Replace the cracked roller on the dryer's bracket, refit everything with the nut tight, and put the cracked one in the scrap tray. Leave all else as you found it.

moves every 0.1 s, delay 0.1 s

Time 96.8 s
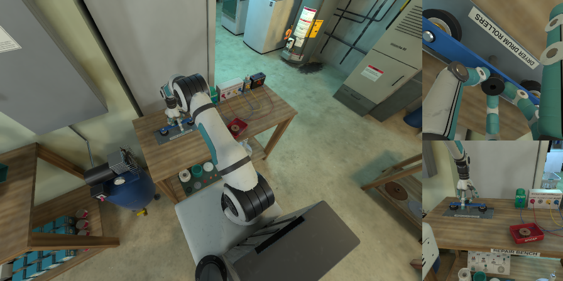C557 R438703422500600500402500479025t500480646i600468640m513517647r488516646l411471645e482583350

R502500499500543500500
R502500499500549500500
R501500499500553500500
R501500499499554500500
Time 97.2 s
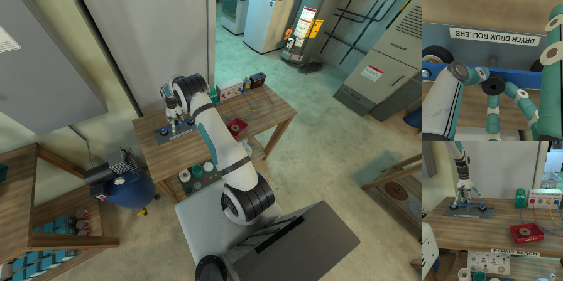C557 R438703422500600501409500542025t500480646i600468640m513517647r489517646l411471645e482583350

R501500499500553500500
R501500499500553500500
R501500499500553500500
R501500500500553500500
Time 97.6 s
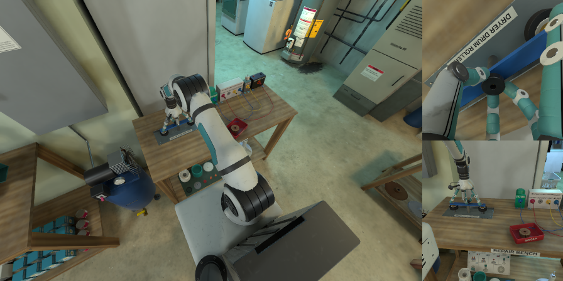C557 R438703422500600500465500594025t500480646i600468640m514517647r489517646l411471645e482583350

R501500500500553500500m490485491r507488493
R501500500500553500500
R501500500500553501500
R501500500501553500500
